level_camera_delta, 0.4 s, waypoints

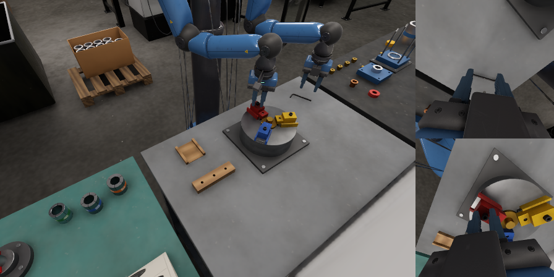R 186 574 667, 0 100 0, 97 0 -22, 20. L 426 597 792, 0 100 0, -89 0 45, 46. Base. Camera 715, -1 76 65, 100 1 0

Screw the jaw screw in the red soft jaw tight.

R500500500500400500500 L500500500500500499500 B500500500
